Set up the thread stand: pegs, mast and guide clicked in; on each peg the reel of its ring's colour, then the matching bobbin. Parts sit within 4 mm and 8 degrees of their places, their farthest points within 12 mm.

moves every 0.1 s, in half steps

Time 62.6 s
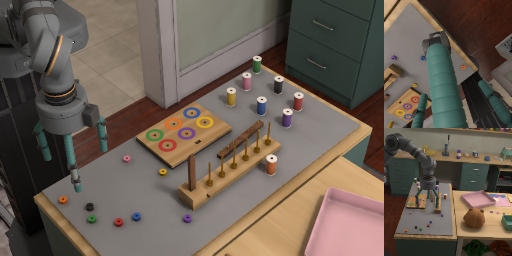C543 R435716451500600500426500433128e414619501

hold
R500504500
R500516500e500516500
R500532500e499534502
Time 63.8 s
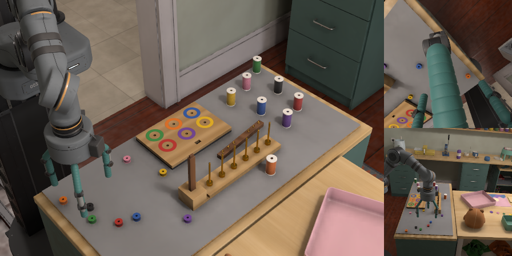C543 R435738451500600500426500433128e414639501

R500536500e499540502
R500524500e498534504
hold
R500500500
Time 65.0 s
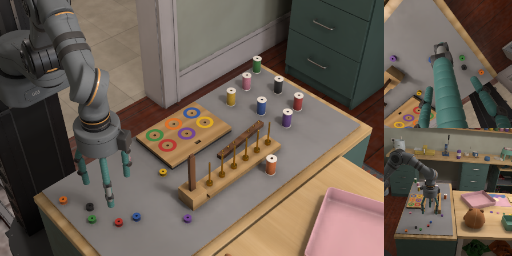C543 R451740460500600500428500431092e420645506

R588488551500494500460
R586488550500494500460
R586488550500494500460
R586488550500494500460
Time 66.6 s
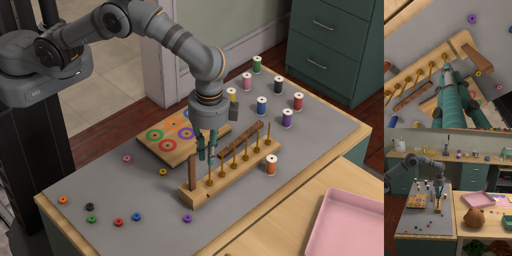C543 R508752494499600501438500422017e459663522

R498514499
hold
hold
hold
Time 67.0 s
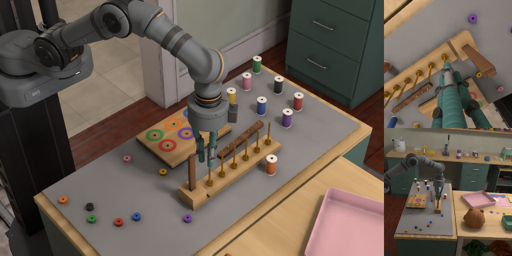C543 R508754494500600500438500422017e459663521

R505506498
R510514498499498502500
R507534499
R502556501
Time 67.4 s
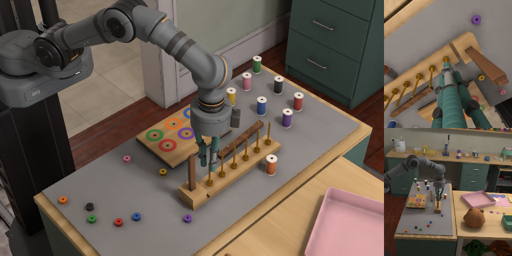C543 R509760494499600500439499421017e461666521

R500568500
R500566500
R500548500
R500528500499500497483
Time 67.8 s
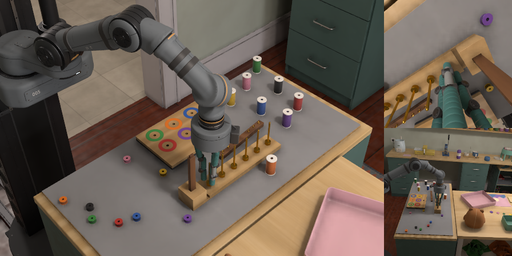C543 R509772494499600500439500421017e464672519

R500514500
R500506500
hold
hold
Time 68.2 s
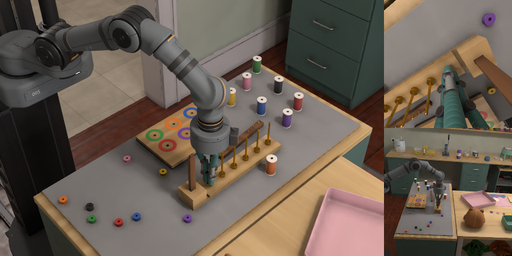C543 R509773494500600500438500421004e464672519

hold
hold
R500490500
R500474500
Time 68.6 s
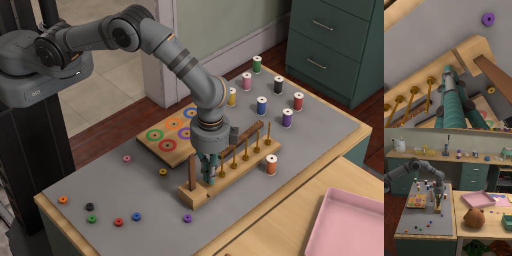C543 R509772494500600500439500421003e464671519

R500452504
R501438512
R499448531
R499468554
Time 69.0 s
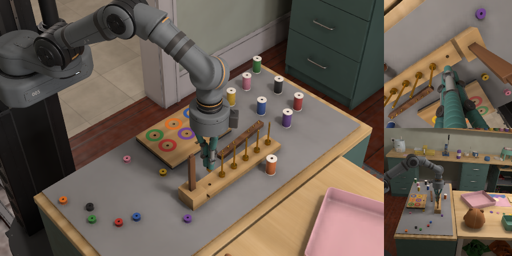C543 R509761497501600500439500421003e461665523

R497494578
R496512593
R497522600
R497522600
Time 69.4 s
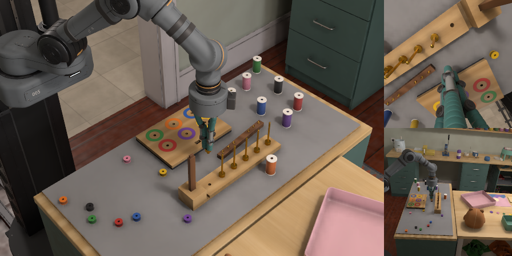C543 R508763519500600500439500421003e461658535

R497520600
R497514600
R496510602
R497506600
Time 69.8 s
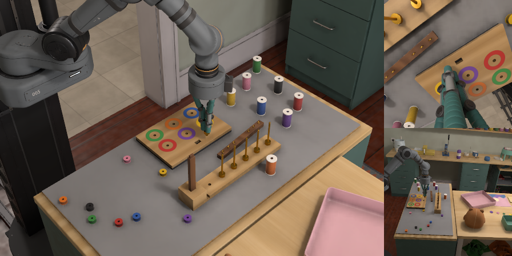C543 R508766538500600500438500421003e463655548

R496504593
R497502578
R497504553
R498504529
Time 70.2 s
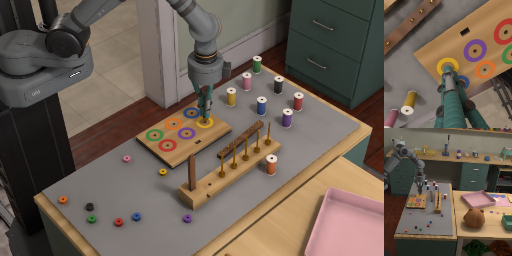C543 R507767556500600500438500421003e463654559

R499502511
hold
hold
hold
R499508502
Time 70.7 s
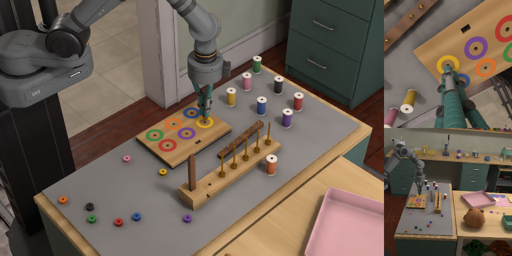C543 R507767557500600500439500421003e463654560

R497516501
R497520501
R500518500
R500522500
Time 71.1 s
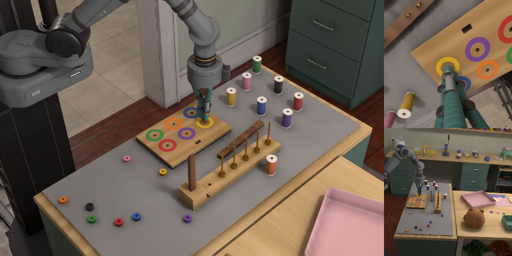C543 R506771557500600500439500421003e465655560

R500532500
R500538500
R500538500
R500536500
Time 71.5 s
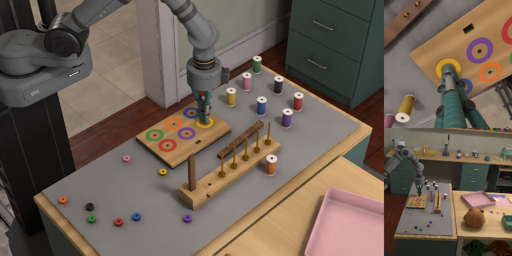C543 R506773557501600500438501421003e466657559

hold
hold
R507506499500500500500
hold
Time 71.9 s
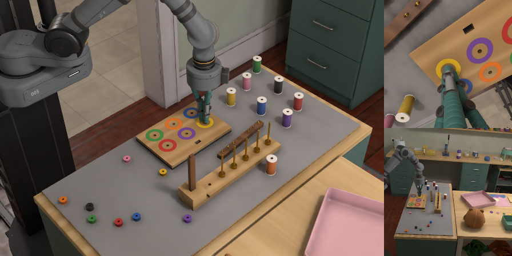C543 R506773557501600500438501421003e466657560

hold
hold
hold
R505504498
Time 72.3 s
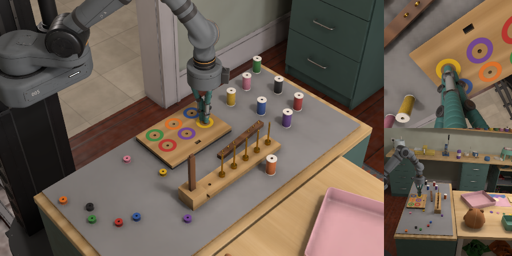C543 R506773557501600500438500421003e466657560

R505502498
R503500499
hold
R503498499
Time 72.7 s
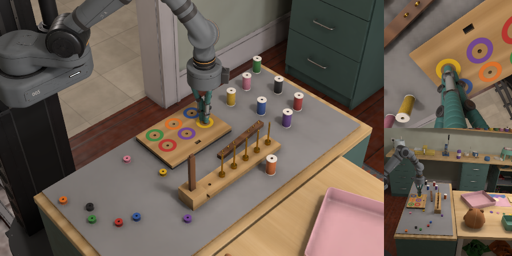C543 R506773557501600500438500421003e466656560

R503496499
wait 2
R503496499500500500510
R503496499500500500509
hold
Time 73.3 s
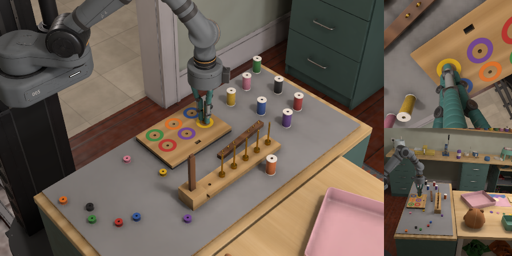C543 R507773557501600500438500421014e466656559

hold
hold
hold
R500486500
R500470500
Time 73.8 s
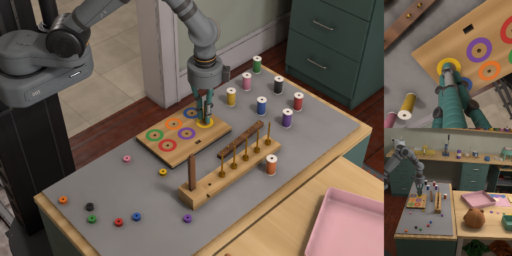C543 R507770557501600500438501421015e465656560

R498448499
R500428500
R502416496
R501416489500500500503
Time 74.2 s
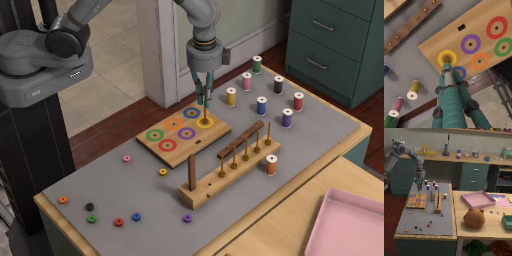C543 R507754556502600500438501421015e458649560

R505434469500500500503
R511458445
R517486416501500503500
R522508399
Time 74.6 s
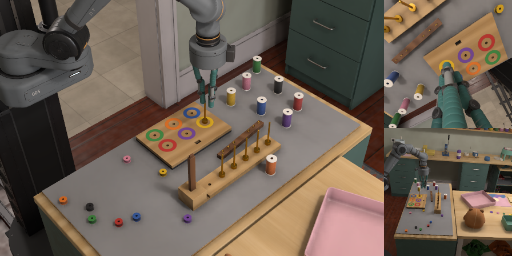C543 R509746545501600500439501421018e456648553

R522516394
R522514394
R522514391
R522514394
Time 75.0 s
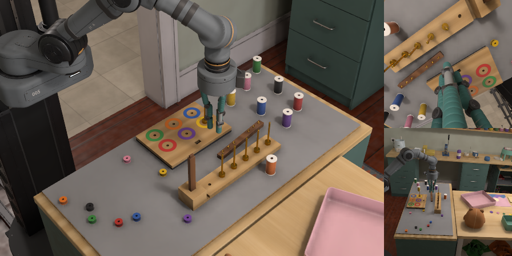C543 R514750519500600500439501421018e461656539

R520514402
R518512415
R513508441498498499500
R509506466
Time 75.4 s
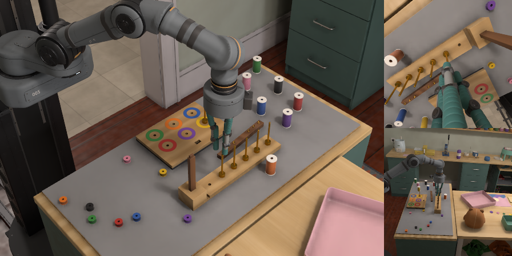C543 R518752503500600501439500421018e465667527

R505502487
hold
R500500500
hold
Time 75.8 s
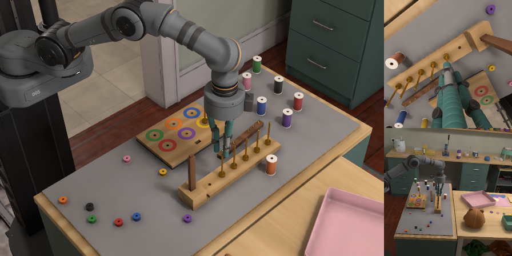C543 R518753502501600500439500421018e465668526

R500502500
R500512500
R500524500500502500500
R500546500
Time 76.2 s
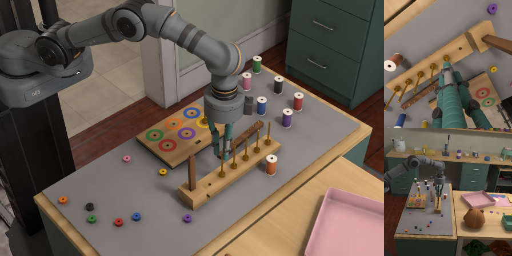C543 R518756502501600500439500421018e465669526

R500564500
R500570500500500500500
R500564500
R498546499
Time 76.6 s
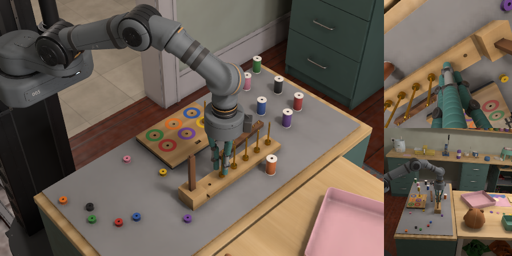C543 R518771502500600500439500421018e468674525

R500526500500500500482
R500512500
R501506498
hold
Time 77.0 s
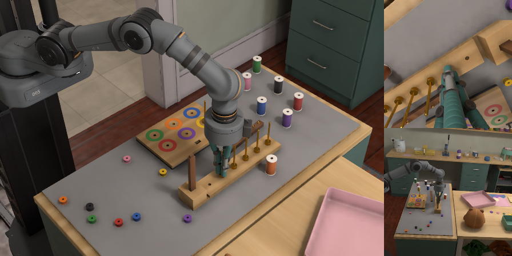C543 R518774502500600500439500421005e469676524

R500500500
hold
hold
hold
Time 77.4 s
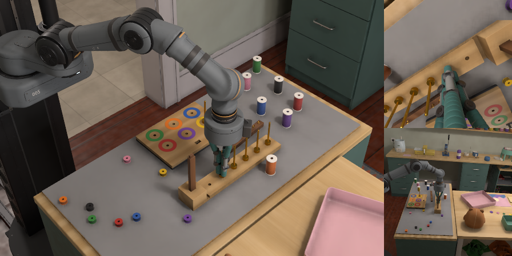C543 R518774502500600500439500421003e469676524

hold
R500488500
R500474500
R499454502
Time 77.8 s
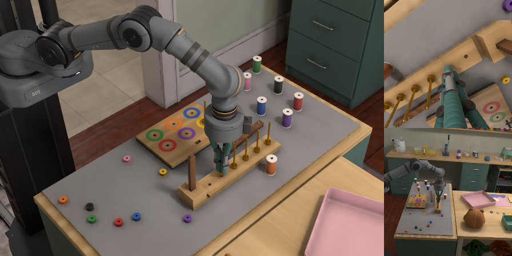C543 R518770502500600500439500421003e468675525

R495440509
R485448524
R474468540
R465494561
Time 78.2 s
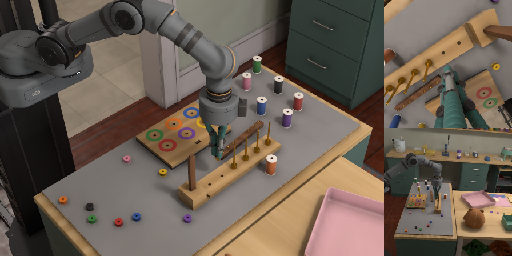C543 R514760508501600500439500421003e464665529

R457516577
R451524583
R449524584
R448520585
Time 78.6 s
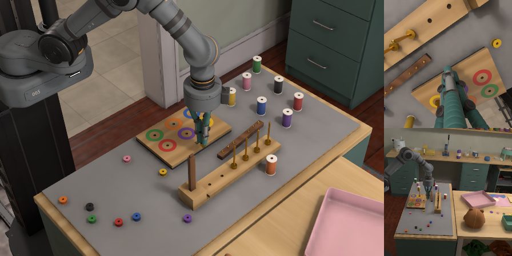C543 R503766526501600500439500421003e460655539

R448514585
R451508578
R458504566
R472502544
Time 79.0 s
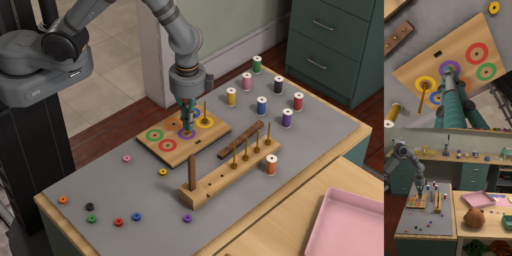C543 R494767542500600500439500421003e456649549

R485504524
R495502509
hold
R499500502
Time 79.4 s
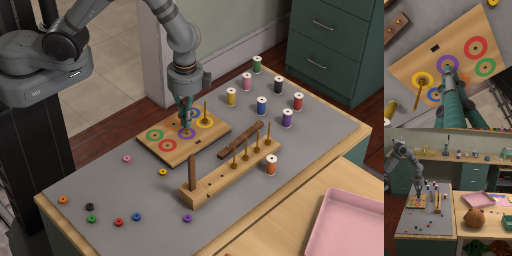C543 R493767544500600500439500421003e456648551

hold
R500502500
R500508500
R500514500
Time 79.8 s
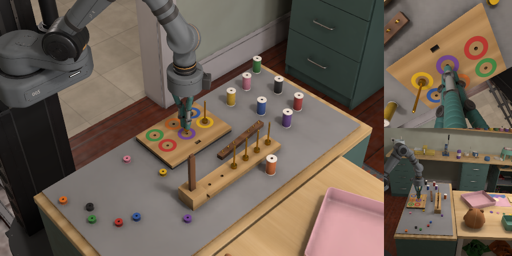C543 R493769544500600500439500421003e456649551

R500518500499500497500
R500520500
R500522500
R500528500
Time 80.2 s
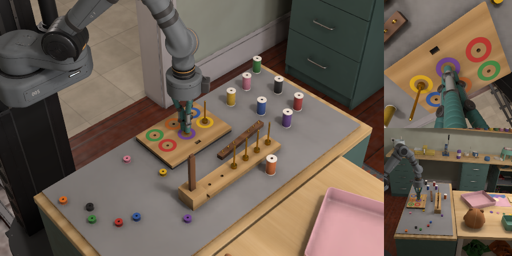C543 R492772544501600500439500421003e458650551

R500536500
R500536500
R500534500
hold
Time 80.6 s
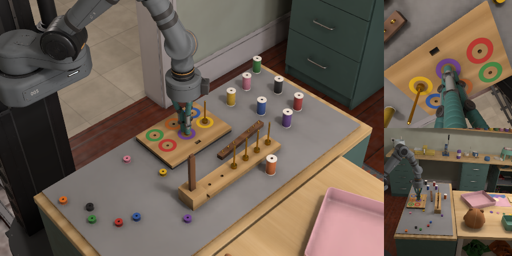C543 R492773544502600499439501421003e459651550

R507504499
R507504499500500500500
hold
R505504498
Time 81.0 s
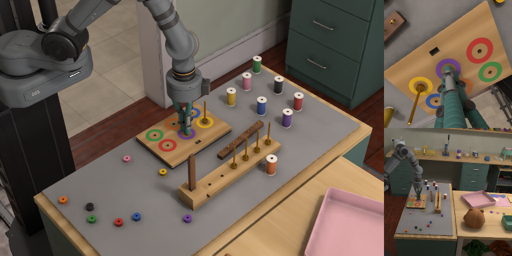C543 R492773544501600500438501421003e459651550

hold
hold
R505502498
hold
R505500498
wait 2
R505500498500500500510
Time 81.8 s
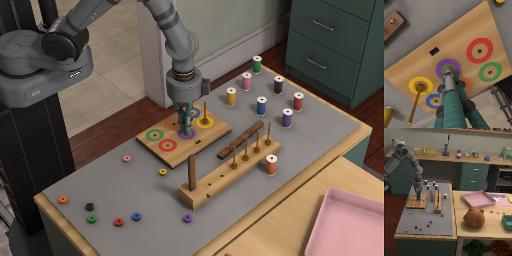C543 R492773544501600500438501421003e459651550

R505500498500500500509
hold
hold
hold
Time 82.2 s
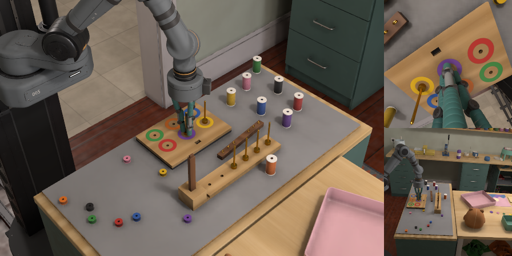C543 R493773544501600500438501421015e459651550

hold
hold
hold
R500492500
R500476500
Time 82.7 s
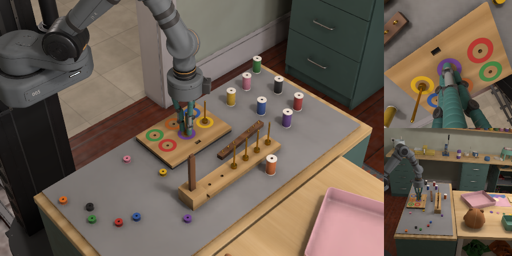C543 R493772544501600500438501421015e458651550

R500452500
R500432500
R500420500
R502420496500500500503
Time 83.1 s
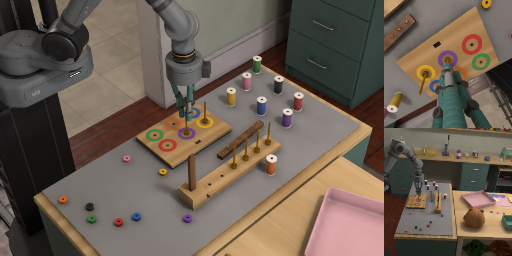C543 R493759544502600500438501421015e450644552

R515430485
R527446471
R545474454
R561498437501500503500
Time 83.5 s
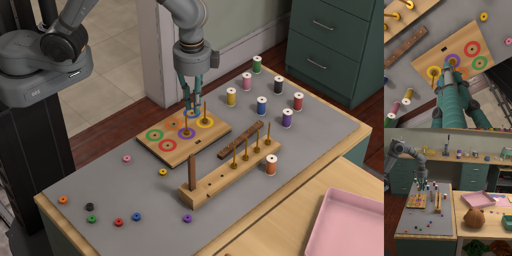C543 R500747537502600500439501421018e448643550

R570514428
R573518426
R572518425
R571516427
